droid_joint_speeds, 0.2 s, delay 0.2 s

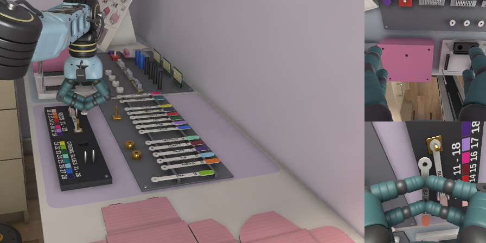R joints 58 53 -76 120 67 -88 -103, 391 -177 820, 1 0 -100, -97 22 -1, 0, tips 19 -8 109, 19 8 109, -19 6 107, -19 -6 108. L joints 106 51 -94 94 -79 97 -47, 498 247 1023, 0 0 -100, 0 -100 0, 112, tips 19 66 131, 19 -66 131, -19 -66 131, -19 66 131. Torso joints 663. Base. Camera 243 -1046 1216, 38 82 -43, 92 -38 8

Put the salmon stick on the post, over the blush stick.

[-0.01, 0.00, 0.00, 0.00, -0.01, 0.01, 0.00, 1.00, 0.000, 0.000, 0.000, 0.000, 0.000, 0.000, 0.000, 0.000, 0.000, 0.000, 0.000, 0.000, 0.00, 0.00, 0.00, 0.00, 0.00, 0.00, 0.00, 0.00, 0.000, 0.000, 0.000, 0.000, 0.000, 0.000, 0.000, 0.000, 0.000, 0.000, 0.000, 0.000, 0.000, 0.000, 0.000, 0.00]
